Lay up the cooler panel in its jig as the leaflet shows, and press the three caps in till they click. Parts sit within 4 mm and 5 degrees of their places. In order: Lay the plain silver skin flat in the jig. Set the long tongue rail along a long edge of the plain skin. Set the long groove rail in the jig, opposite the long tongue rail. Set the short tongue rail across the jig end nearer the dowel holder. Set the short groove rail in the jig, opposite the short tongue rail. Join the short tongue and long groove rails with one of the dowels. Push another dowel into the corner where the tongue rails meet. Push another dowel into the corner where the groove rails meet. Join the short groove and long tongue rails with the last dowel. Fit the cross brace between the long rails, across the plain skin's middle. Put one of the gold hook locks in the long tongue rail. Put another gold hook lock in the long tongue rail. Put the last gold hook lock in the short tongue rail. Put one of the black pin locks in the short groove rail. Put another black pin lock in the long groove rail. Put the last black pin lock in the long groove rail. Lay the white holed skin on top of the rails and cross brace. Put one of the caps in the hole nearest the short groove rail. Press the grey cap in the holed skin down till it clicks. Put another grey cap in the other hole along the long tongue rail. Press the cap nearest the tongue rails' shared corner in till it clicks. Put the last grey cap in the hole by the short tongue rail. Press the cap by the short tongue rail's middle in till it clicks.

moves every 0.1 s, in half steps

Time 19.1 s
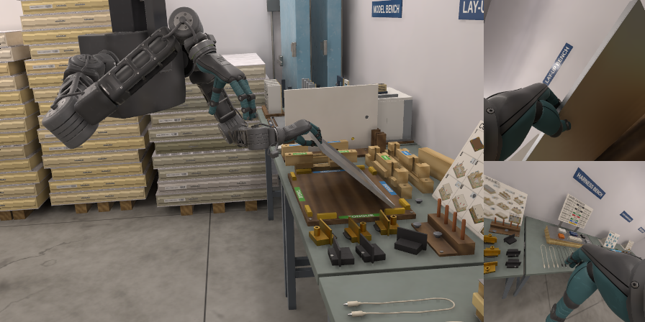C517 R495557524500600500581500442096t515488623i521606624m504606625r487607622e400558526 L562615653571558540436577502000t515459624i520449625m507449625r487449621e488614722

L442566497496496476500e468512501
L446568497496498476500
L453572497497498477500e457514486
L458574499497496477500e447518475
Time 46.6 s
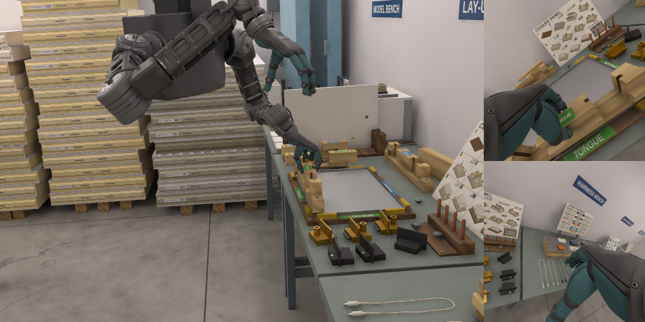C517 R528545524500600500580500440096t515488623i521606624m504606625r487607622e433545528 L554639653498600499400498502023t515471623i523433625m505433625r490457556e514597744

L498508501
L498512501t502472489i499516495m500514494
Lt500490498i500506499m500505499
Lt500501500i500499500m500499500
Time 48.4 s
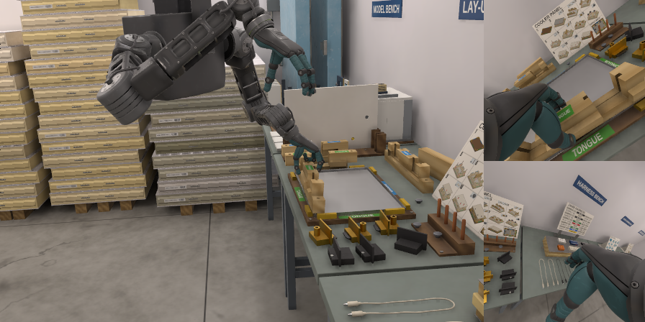C517 R528545524500600500580500440096t515488623i521606624m504606625r487607622e433545528 L554640653495600498400495500046t515484625i524423626m506423626r490459566e514598743

Lt500495500i500506500m500506500
Lt500495500i500506500m500506500
Lt500495500i500506500m500506500
Lt500495500i500506500m500506500
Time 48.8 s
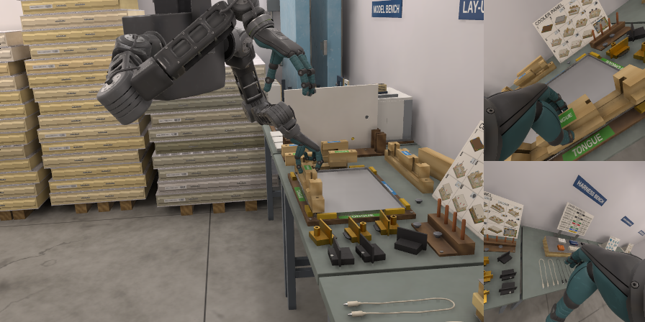C517 R528545524500600500580500440096t515488623i521606624m504606625r487607622e433545528 L554639653493600497400493499030t515477625i524431626m506431626r490459566e514598743

Lt500495500i500501500m500501500
Lt500498499i500502499m500502499
Lt502483495i499510497m500509496r500500498
Lt503469488i498518494m499517492r500500497
L499498498t505459481i497523492m499522490
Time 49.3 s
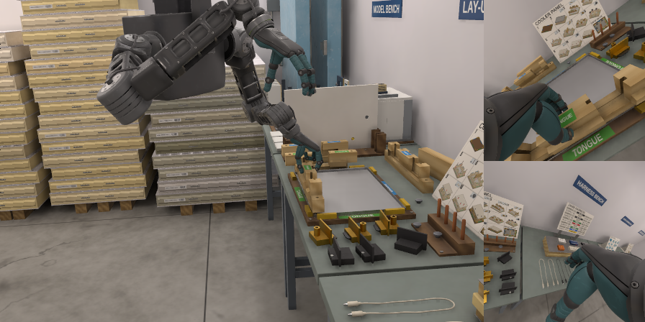C517 R528545524500600500580500440096t515488623i521606624m504606625r487607622e433545528 L554639653493600497400493499025t515473624i524434625m506433625r490459564e514598743

L499490498r500500497
L500482500r500500497e508498499
L502478499500498496500e510498498
L504480500502496490500r500500497
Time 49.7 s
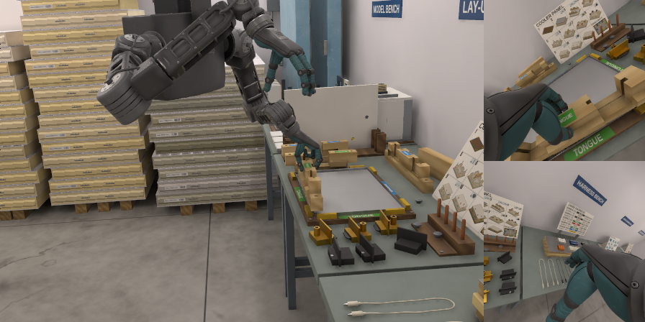C517 R528545524500600500580500440096t515488623i521606624m504606625r487607622e433545528 L554636653494600498400494498023t515472624i524434625m507433625r490459561e515598743

L502484499504498489500
L500488500
L502492499501500497500r500499498
hold
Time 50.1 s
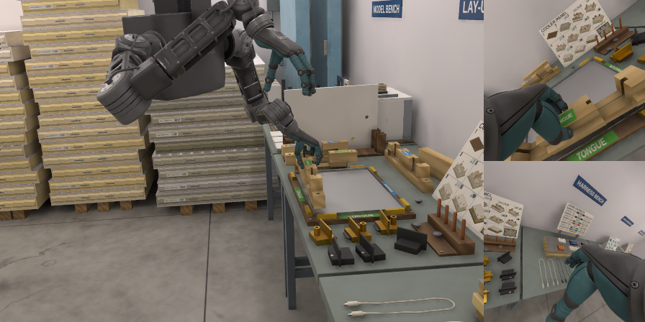C517 R528545524500600500580500440096t515488623i521606624m504606625r487607622e433545528 L555634653499600499400499497023t515472624i524434625m507433625r490459558e515598742

L502496499
Lr500499498
hold
hold
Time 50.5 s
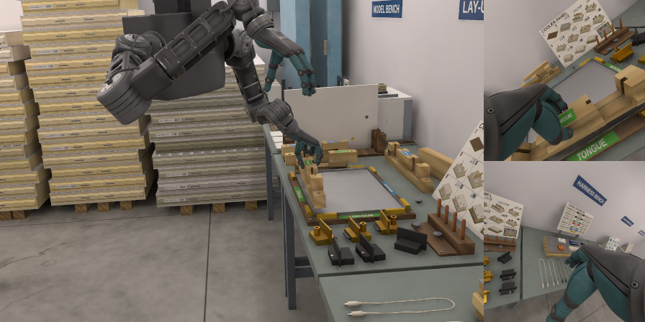C517 R528545524500600500580500440096t515488623i521606624m504606625r487607622e433545528 L555634653499600499400499497023t515472624i524434625m507433625r490458556e515598742

L502508499503496503500
L502518499508492508500
L503518497507494506500
L500512496
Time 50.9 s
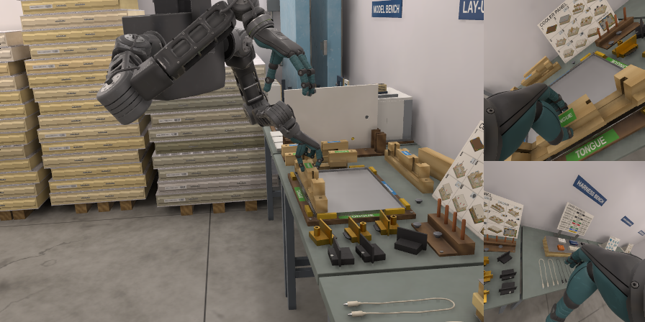C517 R528545524500600500580500440096t515488623i521606624m504606625r487607622e433545528 L555637653496600503400496493023t515472624i524434625m507433625r490458556e515600739

L498508501498500501500
L496506502494500501500
L495504502
L494500501
